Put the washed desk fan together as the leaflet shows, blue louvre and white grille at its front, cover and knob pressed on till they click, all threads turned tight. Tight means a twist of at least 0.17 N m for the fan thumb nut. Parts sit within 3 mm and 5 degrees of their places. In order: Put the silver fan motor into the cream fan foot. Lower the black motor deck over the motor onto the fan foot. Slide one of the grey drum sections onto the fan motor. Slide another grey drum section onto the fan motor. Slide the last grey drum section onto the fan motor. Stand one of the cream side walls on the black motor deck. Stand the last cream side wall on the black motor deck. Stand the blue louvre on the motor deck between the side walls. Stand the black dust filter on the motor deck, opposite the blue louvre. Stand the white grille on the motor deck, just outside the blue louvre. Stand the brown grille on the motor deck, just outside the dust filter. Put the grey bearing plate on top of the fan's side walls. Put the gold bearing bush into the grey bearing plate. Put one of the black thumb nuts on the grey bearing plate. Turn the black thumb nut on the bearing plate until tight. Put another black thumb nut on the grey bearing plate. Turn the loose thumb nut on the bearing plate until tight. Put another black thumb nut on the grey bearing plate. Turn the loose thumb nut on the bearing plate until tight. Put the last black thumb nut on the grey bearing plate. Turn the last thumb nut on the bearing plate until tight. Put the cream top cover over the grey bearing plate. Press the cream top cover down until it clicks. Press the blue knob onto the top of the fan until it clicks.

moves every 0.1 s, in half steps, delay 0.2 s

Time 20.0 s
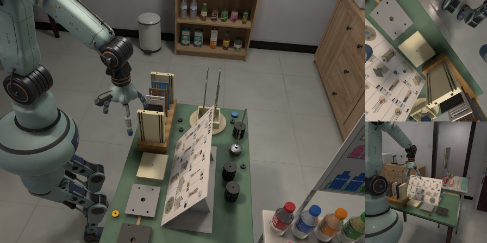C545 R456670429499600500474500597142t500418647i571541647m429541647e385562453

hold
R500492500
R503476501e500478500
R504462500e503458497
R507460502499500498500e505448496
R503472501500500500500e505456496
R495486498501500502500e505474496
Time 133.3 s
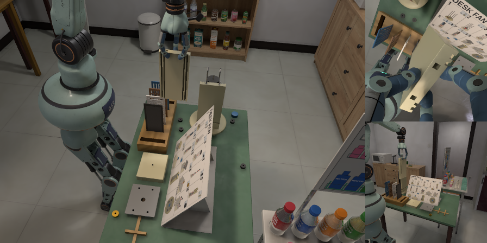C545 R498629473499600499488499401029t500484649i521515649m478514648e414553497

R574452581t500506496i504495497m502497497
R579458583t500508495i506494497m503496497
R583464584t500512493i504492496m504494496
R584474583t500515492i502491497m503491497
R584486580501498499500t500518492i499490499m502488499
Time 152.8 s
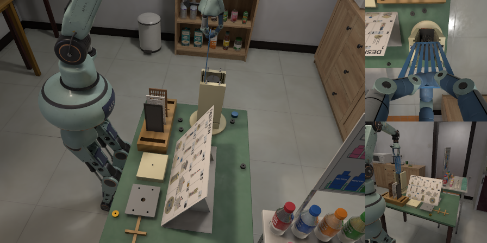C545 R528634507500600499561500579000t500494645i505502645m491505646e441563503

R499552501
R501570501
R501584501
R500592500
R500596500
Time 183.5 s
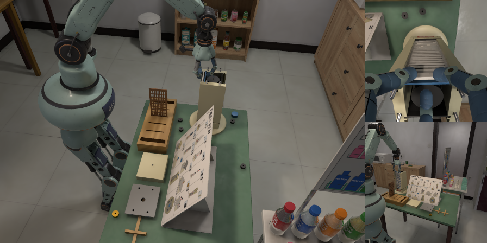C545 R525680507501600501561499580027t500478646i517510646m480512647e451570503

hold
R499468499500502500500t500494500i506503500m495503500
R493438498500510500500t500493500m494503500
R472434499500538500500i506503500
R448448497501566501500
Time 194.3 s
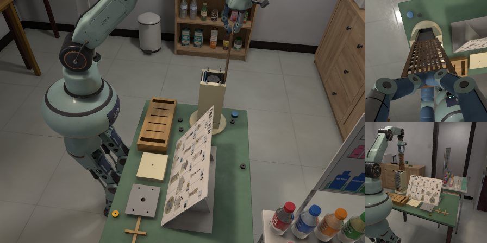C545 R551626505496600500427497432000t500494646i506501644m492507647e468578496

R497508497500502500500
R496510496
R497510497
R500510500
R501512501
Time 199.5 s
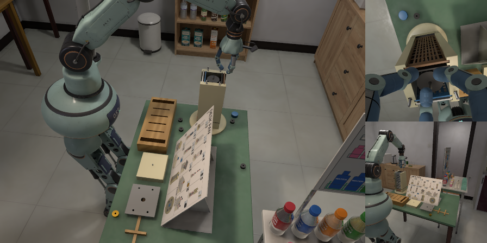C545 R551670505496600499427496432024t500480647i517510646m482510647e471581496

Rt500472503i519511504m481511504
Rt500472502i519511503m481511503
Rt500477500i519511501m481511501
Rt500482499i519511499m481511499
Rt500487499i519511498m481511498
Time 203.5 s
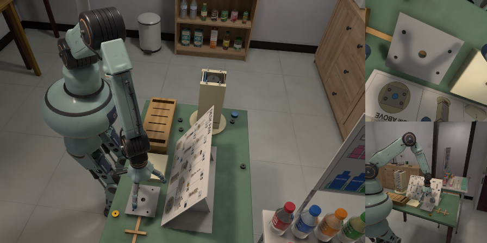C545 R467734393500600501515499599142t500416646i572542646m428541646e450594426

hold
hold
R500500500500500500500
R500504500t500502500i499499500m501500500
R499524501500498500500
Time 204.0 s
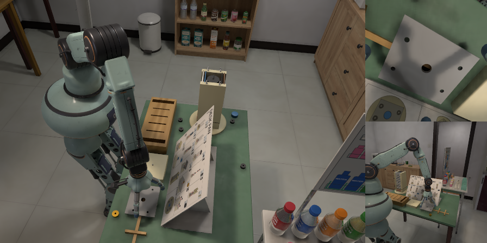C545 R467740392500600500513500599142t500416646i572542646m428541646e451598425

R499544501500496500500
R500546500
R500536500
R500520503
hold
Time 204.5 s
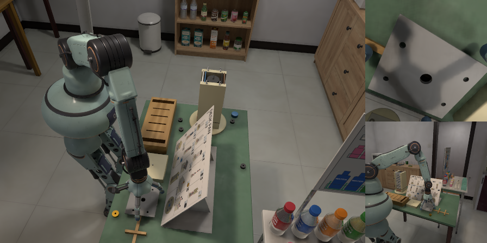C545 R467749393500600500511500599142t500419646i571541646m429541646e453605421

R500500500
hold
Rt500505500i495498500m505497500
Rt500506500
Ri495498500
Rt500504500i496498500m504497500
Ri496497500m505497500
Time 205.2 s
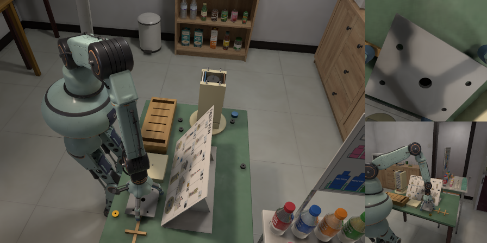C545 R467750393500600500511500599139t500423646i567539647m433539647e453606421

Rt500503500i499499500m501499500
Rt500500501i497498501m503498501
Rt500505502i490495503m510495503
Rt500510503i484491504m516491504
Rt500512502i483491503m517491503
Rt500511502
Rm517492503
Ri483493503
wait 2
R500490500
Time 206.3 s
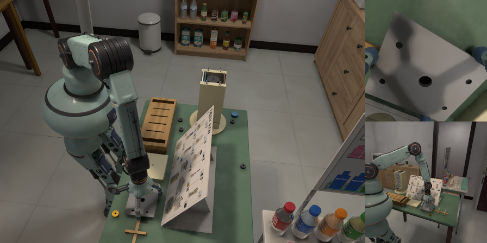C545 R467750393500600500511500599129t500427647i563536647m437535647e453606421

R500476500
R501456501
R505438509
R522426534
R538422557
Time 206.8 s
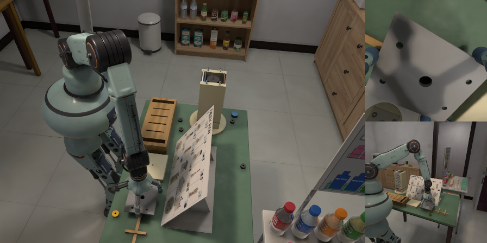C545 R467741393500600500511500599129t500428647i563536647m437536647e452598425

R549424572
R552426577
R554428579
R554428579
R556428579503502500500
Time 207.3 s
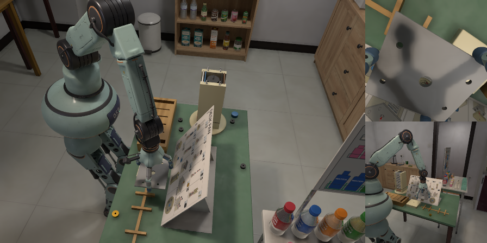C545 R480720412500600499511501599129t500428647i563536647m437536647e454581444

R555432578
R558432578
R559432579t500509502m518493503
R559432579
R559434579
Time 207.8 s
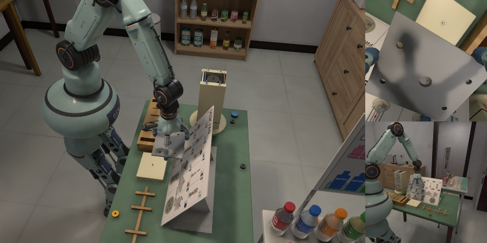C545 R495701433500600500512501599129t500428647i563536647m437536647e451569463

R559434579
R559434579
R559438582
R561442583
R560446586
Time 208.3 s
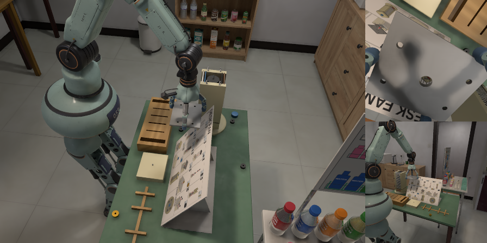C545 R511683455500600499512501599129t500428648i563536647m437536647e448564477

R560450589
R560458592i482493503
R560466595
R560476597
R559486599
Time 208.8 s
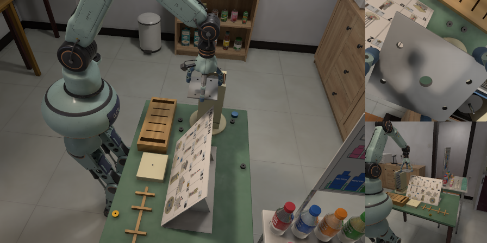C545 R528671480499600499512501599129t500428648i563536647m437536647e452565486

R559496602
R560504600
R553518587
R544528572
R532526547
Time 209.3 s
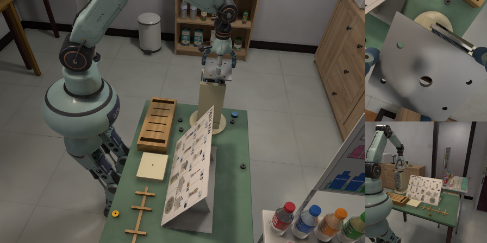C545 R543670504499600499512501599129t500428648i563536647m437536647e462572494

R518516524501502499500
R507506510
R500502503501500499500
hold
Rt500508501i481494503m519493503
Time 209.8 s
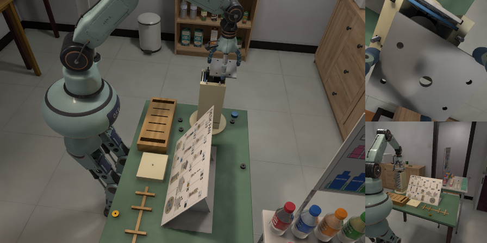C545 R548675514500600500512500599129t500428648i563536647m437536647e469579500

R497500497
R487498490
R476498481
R464498474
R458498471497500500500
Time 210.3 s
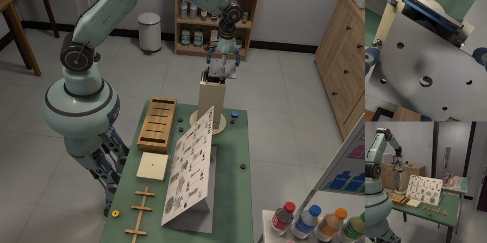C545 R546675512500600500512500599129t500428648i563537647m437536647e467577498

R465500475
R476504484
R489508491
R497506497
R500504500
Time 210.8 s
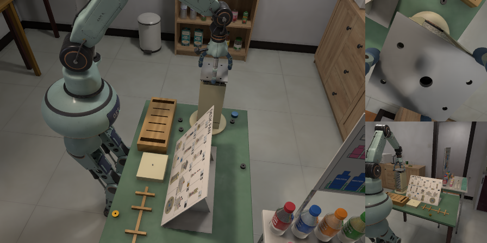C545 R538675506500600499512501599129t500428648i563537647m437536647e461572496

hold
R500500500
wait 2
R500504500
R500508500
R500510500t500507501i481492503m520493503
R500510500
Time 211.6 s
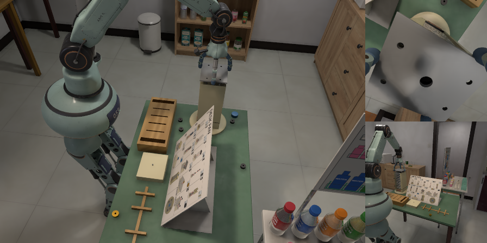C545 R538677506500600499512501599129t500428648i563537647m437536647e462572496

R500510500
R500510500
R500512500
R500512500
R500508500
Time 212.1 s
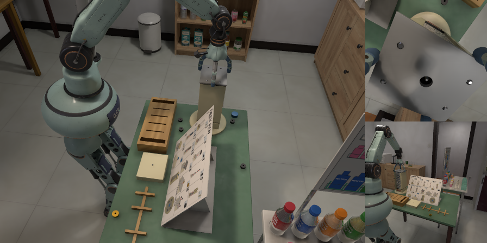C545 R538680506500600499512501599129t500428648i563537647m437536647e463573496

R500508500
R500508500
R500506500
R500500500
Rt500506501i479493503m520493503
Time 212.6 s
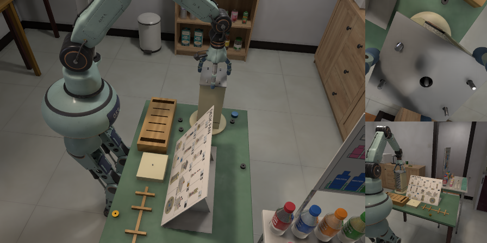C545 R538682506500600499512501599129t500428647i563537647m437536647e464574496

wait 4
Rt500504501i487496502m513496502
Rt500501500i497499501m503499501
Rt500498500i501501500m499501500
Rt500496500i503502500m497502500
Rt500493500i505503500m494503500
Rt500492500i506504500m493504500
Ri504502500m496503500
Rm499501500
hold
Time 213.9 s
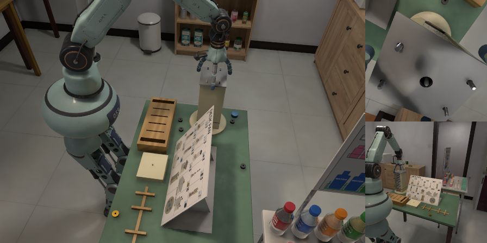C545 R538682506500600499512501599142t500419647i571541647m429541647e464574496

Rt500500499
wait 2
R500470500
R500446500
R499460501
R499488501
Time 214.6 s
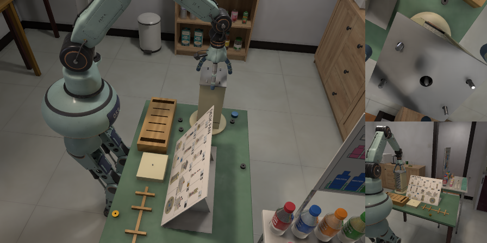C545 R538677506500600499512501599142t500418646i571541647m429541647e461572496

hold
hold
Rt500498498i502502498m498501498
Rt500504502i495497502m506496503
Rt500511504i492496503m508496503
hold
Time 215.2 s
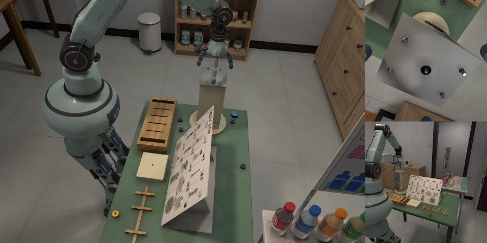C545 R538674506500600499512501599142t500417645i572541646m429541646e461572496

Rt500511504i492496503m508496503
Rt500511503i492495502m508495502
Rt500511503i492495502m508495502
Rt500511502i492495502m508495502
Rt500511502i492495502m508495502
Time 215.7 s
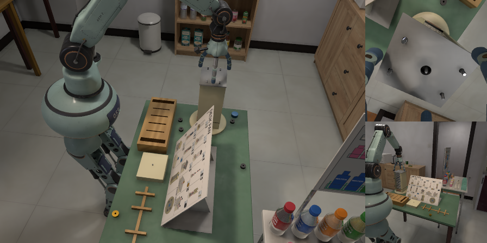C545 R538674506500600499512501599120t500434652i560535650m441534651e461572496

Ri492495501m508495501
Rt500506500i492495501m508495501
Ri492496501m508496501
R499500496t500503500i492496501m508496501
R485496481500510500500t500504499i492496500m507496500
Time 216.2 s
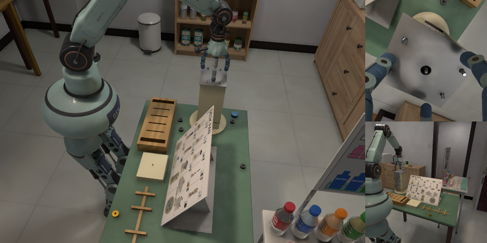C545 R538674506500600499512501599096t500446654i550529652m451528653e461572496

R465492461500522500500t500505500i494496500
R445490437500534500500t500504499i496497499m503498499
R430492418500540500500t500505499i496498499m503498499
R428504411500536500500i497498499m503498499
R430518409500530500500t500505499i497498499m503498499
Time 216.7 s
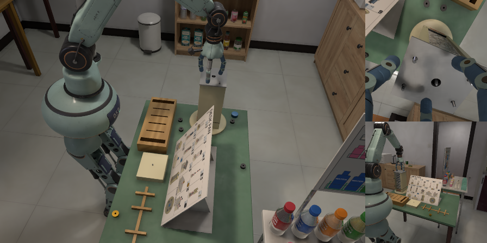C545 R529673496500600499532501595076t500453653i539523653m460523653e452565491

R431530408500524500500t500505499i497498499m503498499
R434536408499520501500i497498499m503498499
R434540408499518501500t500504498i497498499m503498499
R435542410499518501500t500504498i497498499m503498499
R437542411499516501500t500504498i497498499m503498499
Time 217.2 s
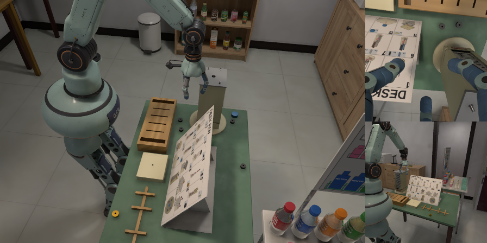C545 R510679470500600500554500584064t500460651i535520651m465520651e443560482

R437542411499516501500t500505498i497498499m503498499
R437544411499518501500t500505498m503499499
R437544411499518501500t500505498i498499499m503499499
R434544411499516501500i498499499
R434546411497518500500i498499499m502499499
